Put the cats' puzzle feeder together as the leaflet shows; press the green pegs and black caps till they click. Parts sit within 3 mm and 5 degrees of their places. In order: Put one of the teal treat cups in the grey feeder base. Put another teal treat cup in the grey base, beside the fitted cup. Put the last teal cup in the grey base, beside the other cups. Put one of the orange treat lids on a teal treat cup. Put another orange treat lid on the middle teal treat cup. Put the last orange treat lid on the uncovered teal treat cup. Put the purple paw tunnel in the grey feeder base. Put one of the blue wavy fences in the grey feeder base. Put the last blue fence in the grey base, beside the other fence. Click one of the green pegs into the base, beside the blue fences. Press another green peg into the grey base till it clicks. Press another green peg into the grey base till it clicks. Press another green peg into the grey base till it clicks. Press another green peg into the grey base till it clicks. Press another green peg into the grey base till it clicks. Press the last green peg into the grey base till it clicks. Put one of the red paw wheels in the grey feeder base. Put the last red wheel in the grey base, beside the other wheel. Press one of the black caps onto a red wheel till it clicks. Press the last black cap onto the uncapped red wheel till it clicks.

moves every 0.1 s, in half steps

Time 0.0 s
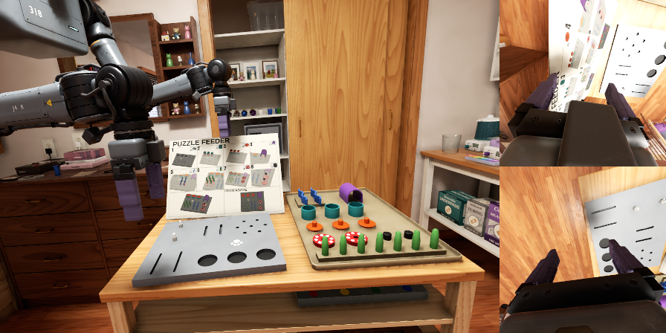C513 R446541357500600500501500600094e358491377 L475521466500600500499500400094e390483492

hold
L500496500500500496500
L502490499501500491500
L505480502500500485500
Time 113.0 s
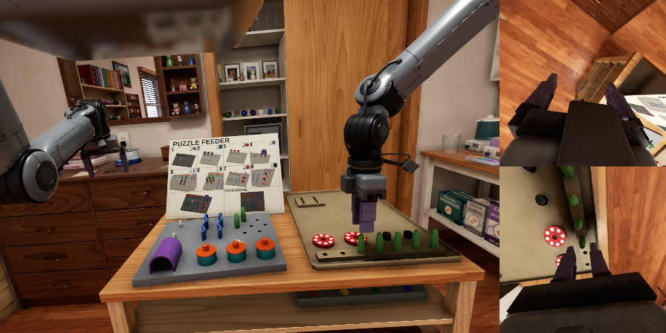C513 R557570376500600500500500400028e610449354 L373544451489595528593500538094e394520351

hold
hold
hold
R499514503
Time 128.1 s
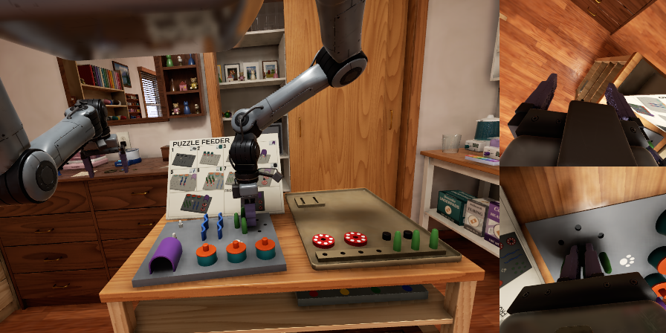C513 R493582415500600500506500400014e556475409 L373544451489595528593500538094e394520351

hold
hold
hold
hold
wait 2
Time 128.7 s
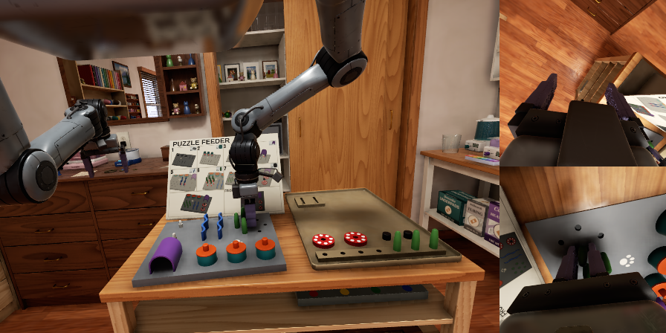C513 R493582415500600500506500400023e556475409 L373544451489595528593500538094e394520351

R500482500
R500462500
R508440498
R520428490e535458504
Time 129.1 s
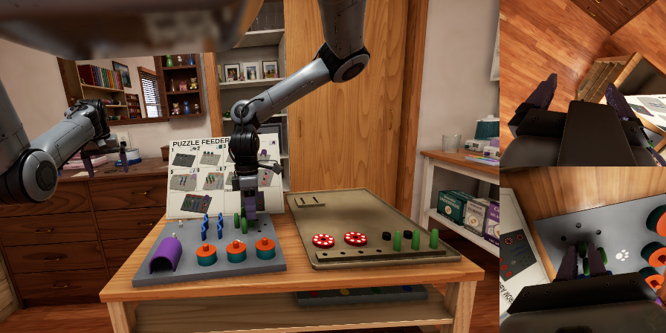C513 R493574415500600500506500400023e559471409 L373544451489595528593499538094e394520351

R551442476e559460488
R580468462498502501500e582470466
R595488456
R597498455500502500505
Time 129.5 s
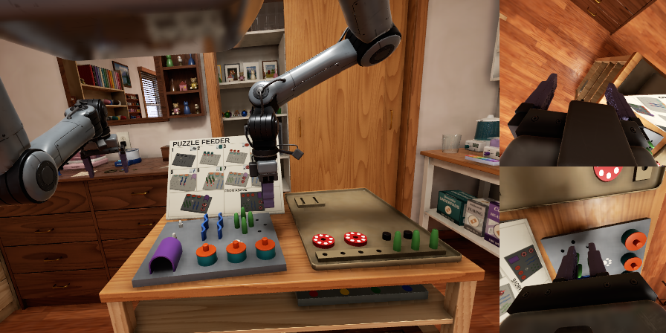C513 R509566408500600500505500400023e575464403 L373544451489595528593499538094e394520351

R596500453500502500500
R598500452500502500500
R599500454500502500500
R597502455500504500500
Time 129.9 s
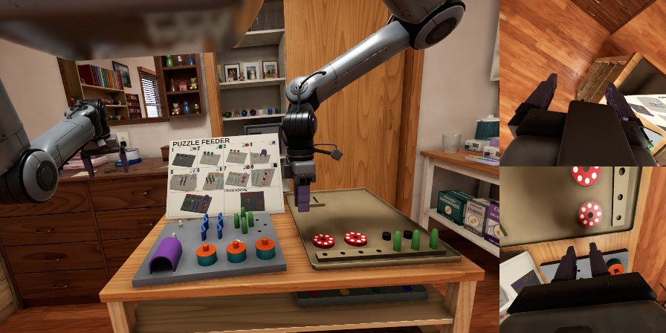C513 R531566398500600500504500400028e594459385 L373544451489595528593499538094e394520351

R597502455
R599500454
R597500455500502500500
R597500455
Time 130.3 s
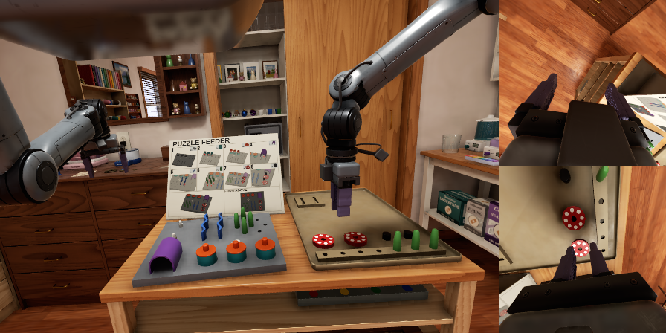C513 R552566388500600500502500400028e607451362 L373544451489595528593499538094e394520351

R597500455500502500500
R595500456
R586504460500502500500
R570510468
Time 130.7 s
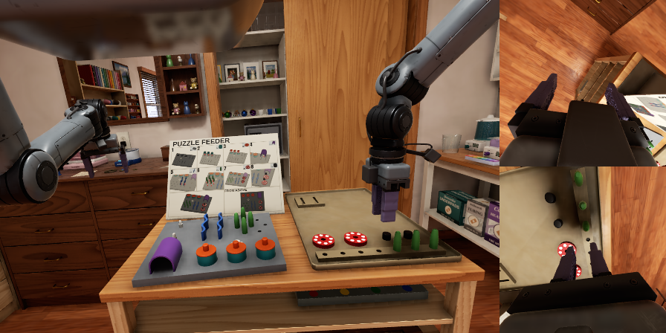C513 R573566378500600500501500400028e612442343 L373544451489595528593499538094e394520351

R540518481500502500500
R517526493
R502518499
hold
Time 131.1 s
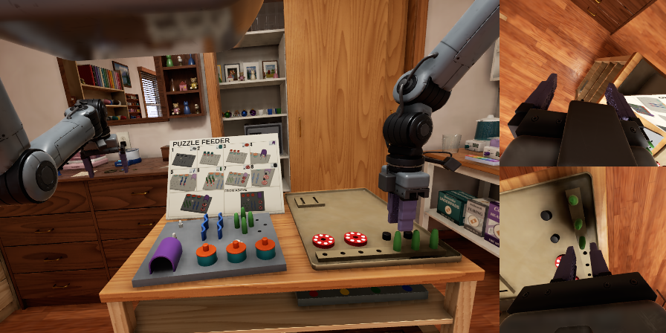C513 R578570376500600500500500400028e612441342 L373544451489595528593500538094e394520351

R500500500
hold
R500502500
R499516503
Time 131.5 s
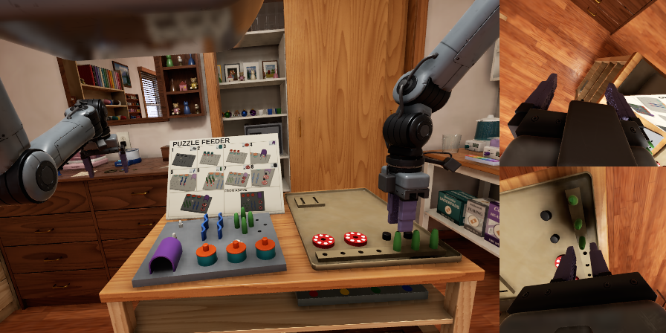C513 R578571375500600500500500400028e612441342 L373544451489595528593500538094e394520351

R499532503
R499544503
R500550500
R499544498
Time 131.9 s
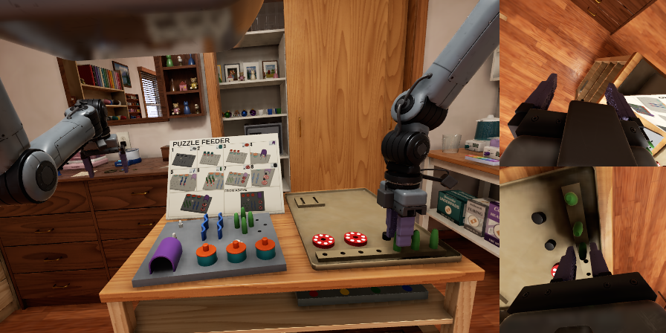C513 R578581376500600500500500400028e611447349 L373544451489595528593500538094e394520351

R500530500
R500514500
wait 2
R500500500500500500480
hold
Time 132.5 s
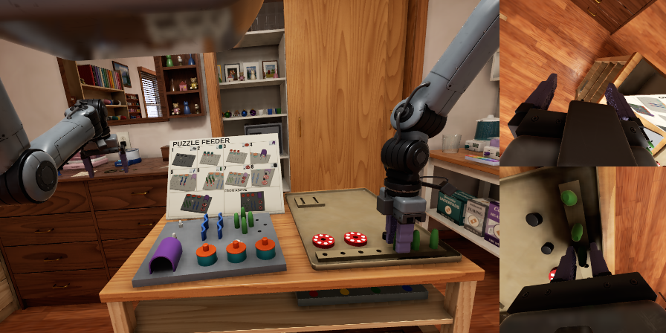C513 R578584376500600500500500400028e610449352 L373544451489595528593500538094e394520351

hold
hold
hold
hold
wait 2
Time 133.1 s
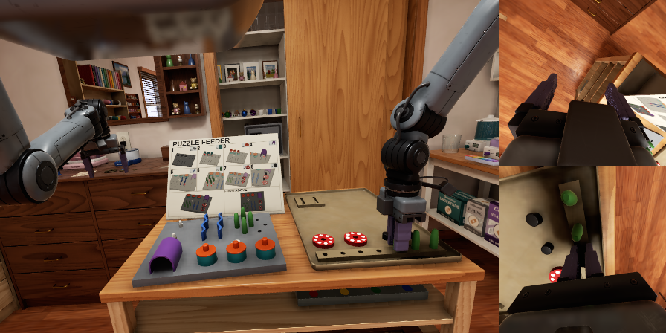C513 R578584376500600500500500400015e610449352 L373544451489595528593500538094e394520351

R500482500
R500462500
R499438503
R490426507
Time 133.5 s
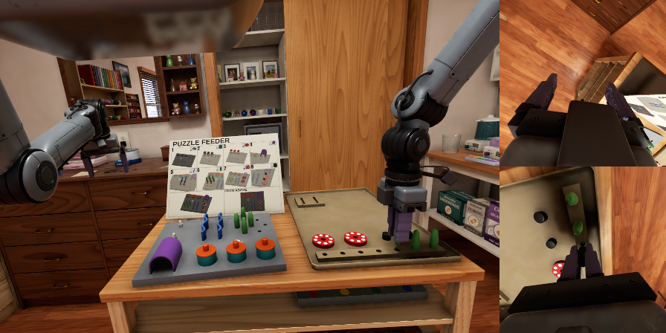C513 R578576376500600500500500400014e611444346 L373544451489595528593499538094e394520351

R465434522
R436450537500498500500
R417474549
R410492553497498499500e484542591
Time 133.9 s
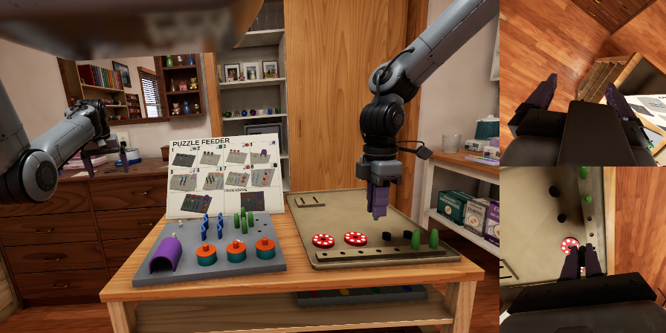C513 R566564383500600501501501400014e611445349 L373544451489595528593500538094e394520351

R409500556e475540606
R410500560500498500500e463536608
R410502555500496500500e455534604
R408500554e446532601
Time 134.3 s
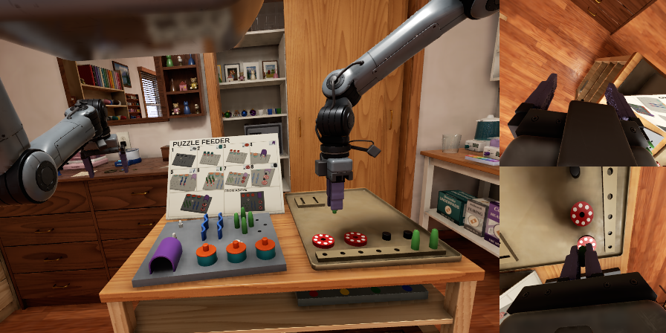C513 R546564396500600500502500400014e603453373 L373544451489595528593500538094e394520351

R408500554500498500500e438528597
R408500554500498500500
R409500556500498500500
R409500556500498500500
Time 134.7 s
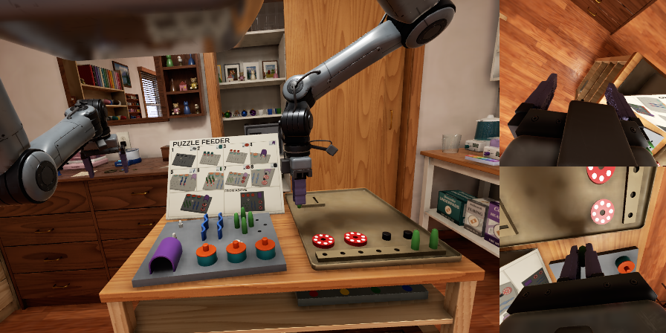C513 R525564408500600500504500400014e588459393 L373544451489595528593500538094e394520351

R409500556500498500500
R410502553500498500500
R414510552501498502500e416512554
R421524548503498501500
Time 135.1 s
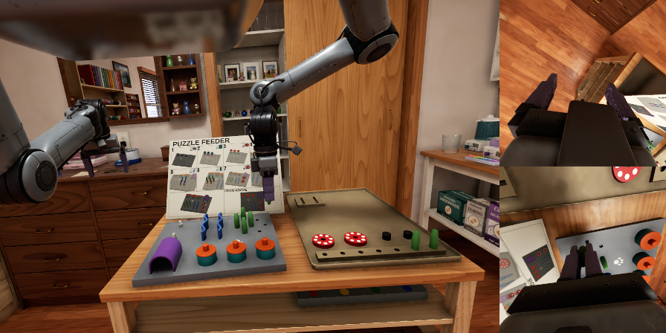C513 R505566420500600499506499400014e570463407 L373544451489595528593500538094e394520351

R446546534502498499500
R473564515
R495556504
R502538499
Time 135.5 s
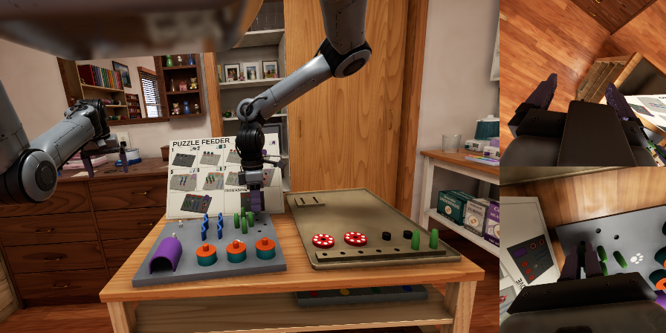C513 R497577425500600500506500400014e559470410 L373544451489595528593500538094e394520351

R502518499
R500506500
hold
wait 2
R500502500
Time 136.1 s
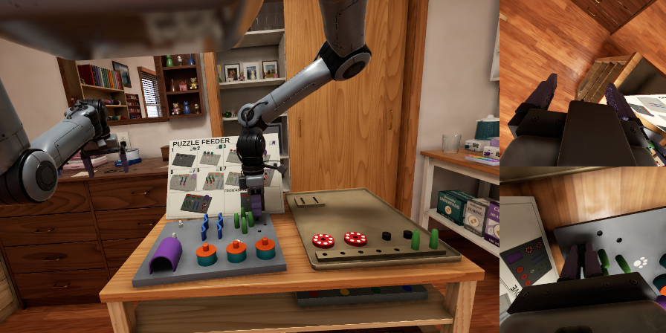C513 R498579425500600500506500400014e559471409 L373544451489595528593500538094e394520351

R500504500
R500508500
R500510500
R500510500
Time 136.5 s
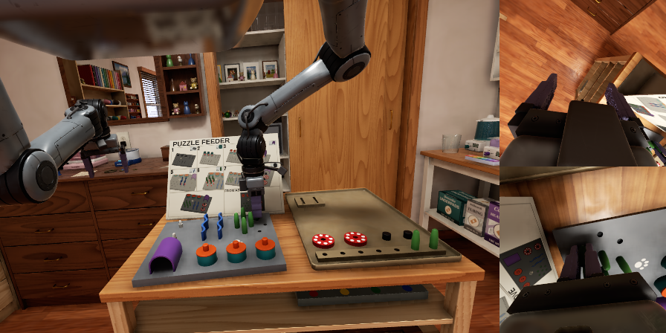C513 R498581425500600500506500400014e558472409 L373544451489595528593499538094e394520351

R500512500
R500516500
R500518500
R500512500
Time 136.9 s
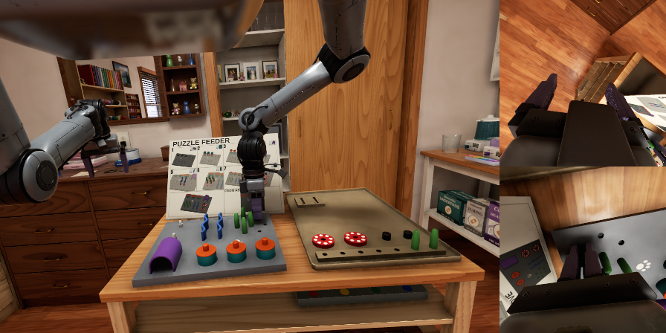C513 R498583425500600500506500400014e558473409 L373544451489595528593499538094e394520351

R500502500
R500500500
hold
hold
R500500500500500500510
R500500500500500500509
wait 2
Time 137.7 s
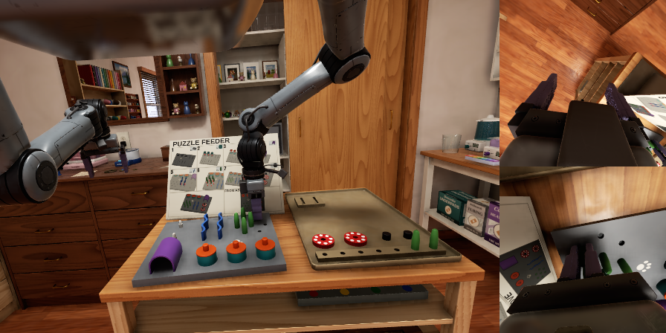C513 R498582425500600500506500400017e558473409 L373544451489595528593500538094e394520351

hold
hold
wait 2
R500482500
R500462500
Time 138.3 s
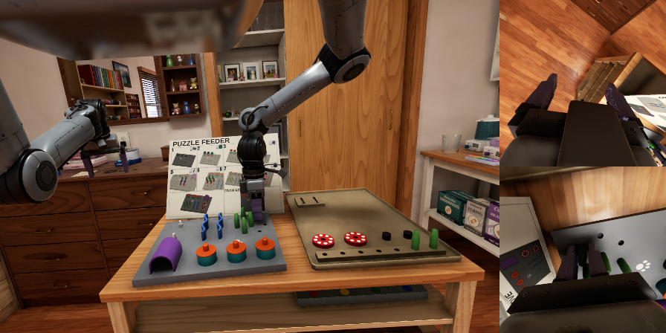C513 R498582425500600500506500400023e558472409 L373544451489595528593500538094e394520351

R506442498e521464506
R518430490
R547442475
R575464460498502501500
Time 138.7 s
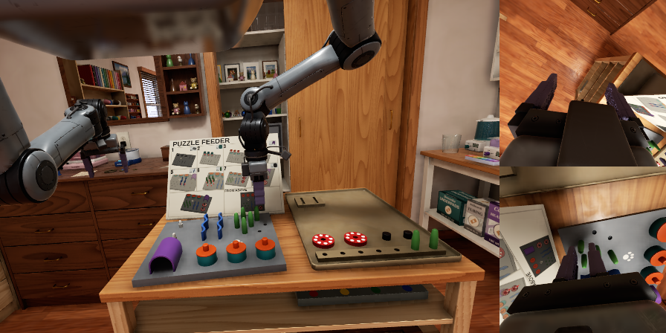C513 R502568422500600501506501400023e566465408 L373544451489595528593499538094e394520351

R591486450
R593496450500502500505
R591500448
R593502448500502500500e577476430
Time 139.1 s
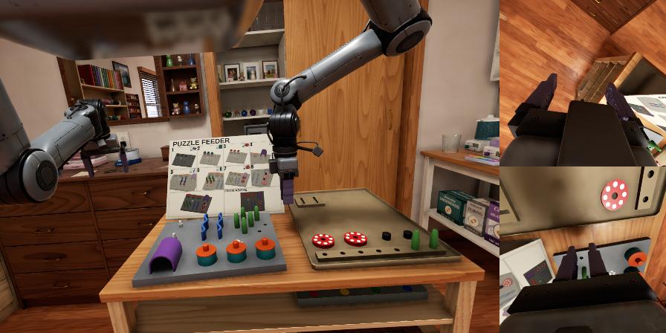C513 R523566411500600500505500400029e586461395 L373544451489595528593499538094e394520351

R593502450
R594500452500502500500
R593500450
R593500450500502500500
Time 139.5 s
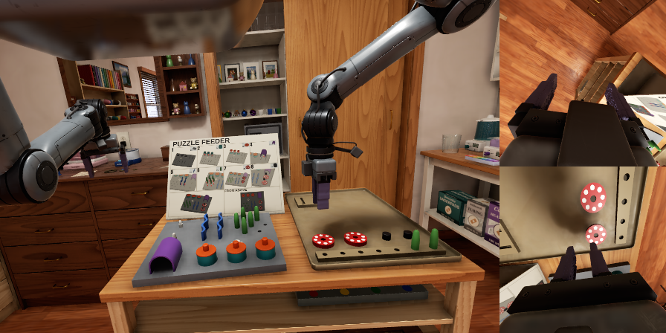C513 R543566400500600500503500400028e601455376 L373544451489595528593499538094e394520351

R593500450
R593502450497502499500
R593500450500504500500
R593500450
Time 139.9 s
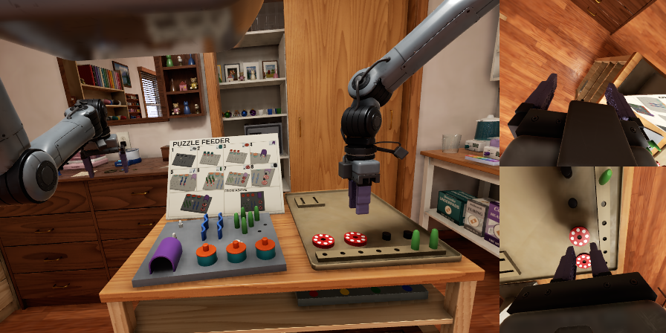C513 R564566389500600500501500400028e610447355 L373544451489595528593499538094e394520351

R593500448500502500500
R589502451
R581504458500502500500
R566508464e503484455
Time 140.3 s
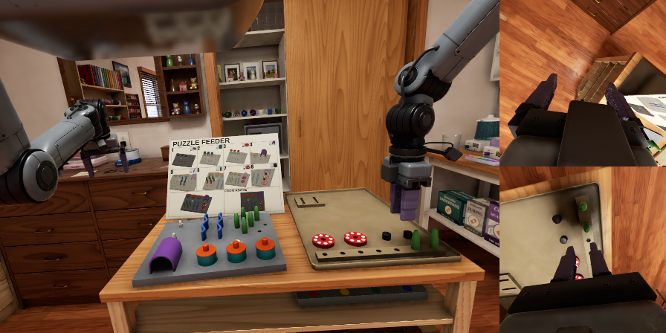C513 R584566378500600500500500400028e612439338 L373544451489595528593499538094e394520351

R538518480e503498482
R513526494e502506508
R500518500e498508513
hold
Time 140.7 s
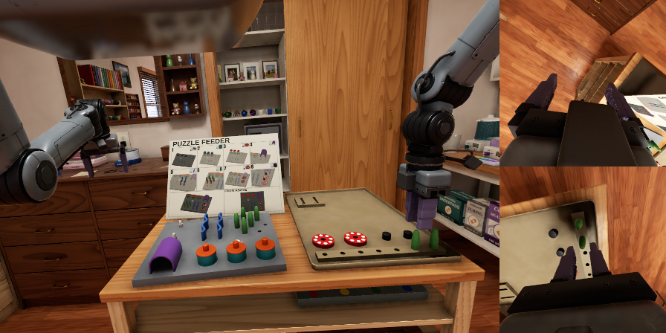C513 R589570376500600500500500400028e612440337 L373544451489595528593500538094e394520351

hold
hold
R501500502
hold
R500508500
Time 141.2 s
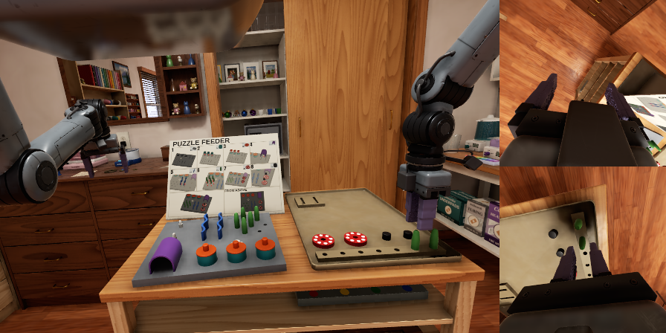C513 R589570375500600500500500400028e612440337 L373544451489595528593500538094e394520351

R499522503
R497538503
R498550501
R500548500
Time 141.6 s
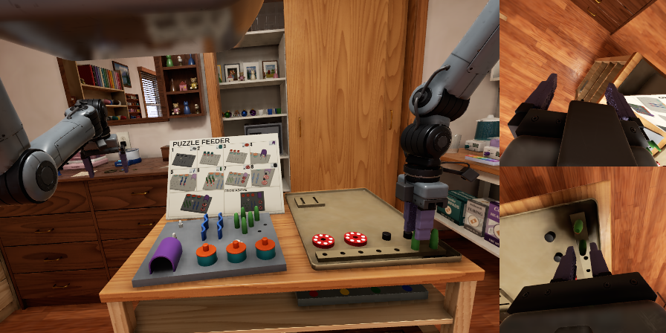C513 R589578376500600500500500400028e612444344 L373544451489595528593500538094e394520351

R500536500
R502522499
hold
R500500500
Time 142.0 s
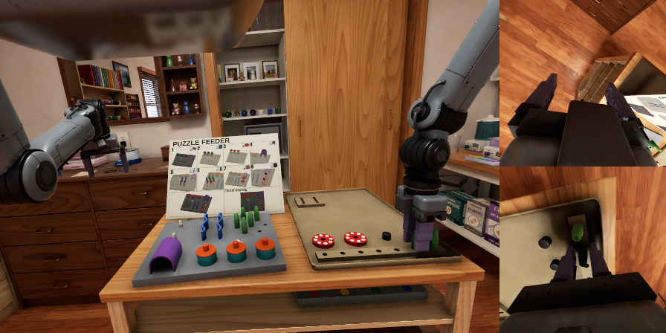C513 R589584376500600500500500400028e611447349 L373544451489595528593500538094e394520351

R500500500500500500480
R500500500
hold
hold
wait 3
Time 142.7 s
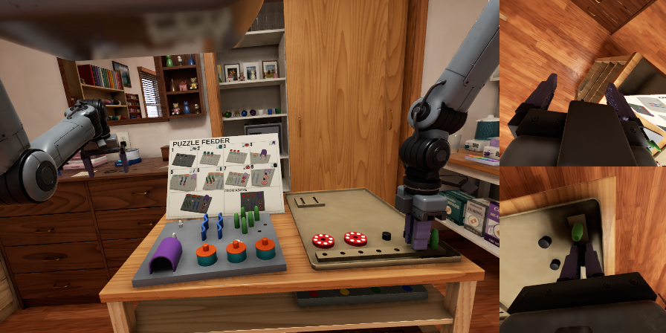C513 R589583376500600500500500400015e611447348 L373544451489595528593500538094e394520351

hold
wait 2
R500482500
R500462500
R498440501
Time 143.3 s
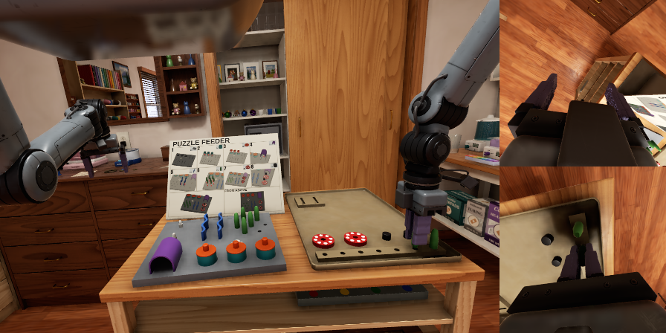C513 R589579376500600500500500400014e612444345 L373544451489595528593500538094e394520351

R489426504
R459432515
R428450525
R408474533500498500500
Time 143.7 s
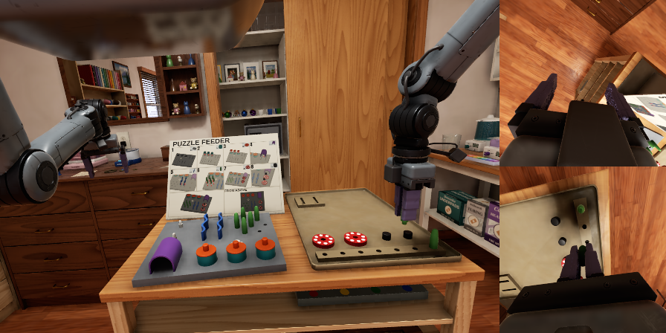C513 R580565379500600500500500400014e612440339 L373544451489595528593499538094e394520351

R399492534500496500500
R398500534
R398500534498498501500
R398500534
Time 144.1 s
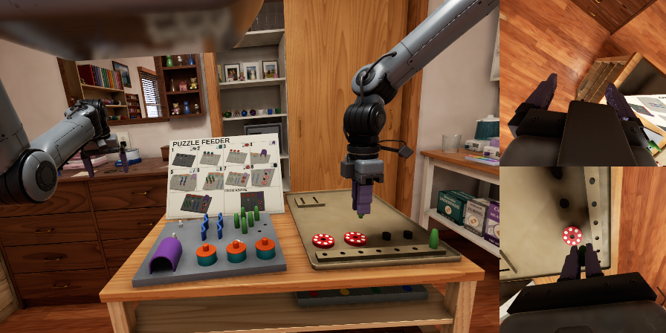C513 R558564386500600500502500400014e609448357 L373544451489595528593500538094e394520351

R398500536500498500500e458540607
R398502536
R398500536500496500500
R399500532
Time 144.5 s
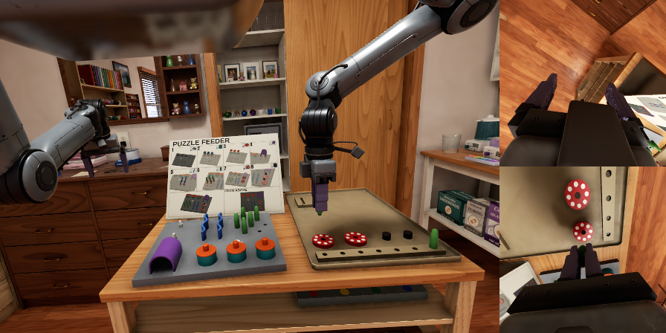C513 R535564394500600500504500400014e598457380 L373544451489595528593500538094e394520351

R399500534500498500500
R398500536500498500500e412528588
R398500536500498500500e408522581
R401510533500498500500e408526567
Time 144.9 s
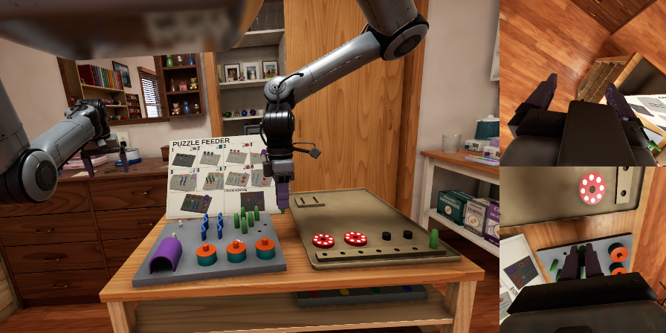C513 R513564402500600500505500400014e580464399 L373544451489595528593500538094e394520351

R410526528500498500500e413532550
R439548519e435536527
R471562509e464536505
R492556502e484528497
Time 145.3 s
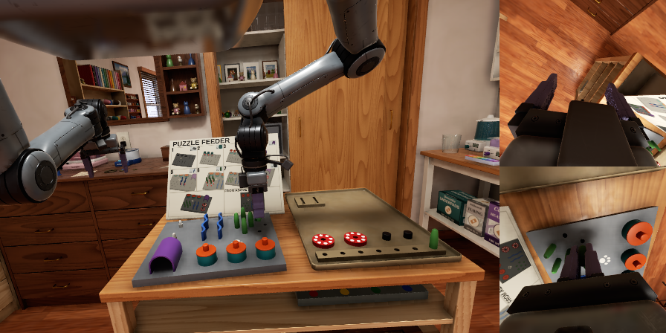C513 R499574406500600500506500400014e565472406 L373544451489595528593500538094e394520351

R501538502
R503518501
hold
R502500499
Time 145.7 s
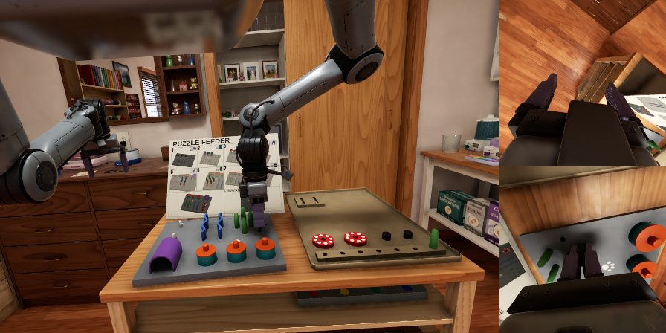C513 R499579407500600500506500400014e564474405 L373544451489595528593500538094e394520351

hold
hold
R500502500
R500506500
R500508500
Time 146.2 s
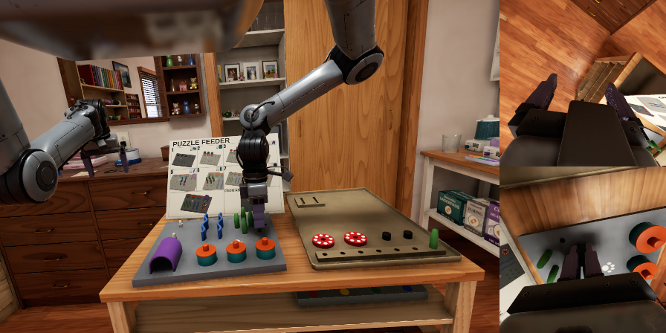C513 R499580407500600500506500400014e564474405 L373544451489595528593500538094e394520351

R500510500
R500512500
R500514500
R500516500
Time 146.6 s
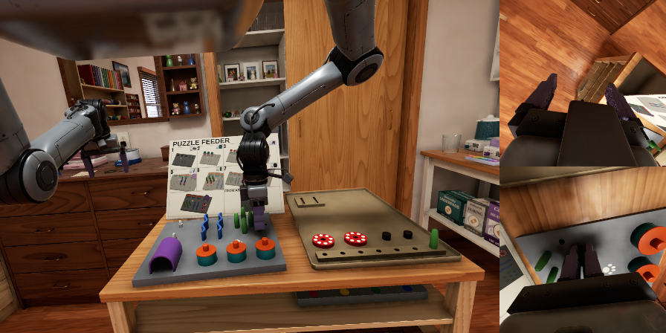C513 R499581407500600500506500400014e563475405 L373544451489595528593499538094e394520351

R500518500
R500512500
R500502500
hold
R500500500
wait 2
R500500500500500500510
R500500500500500500509
hold
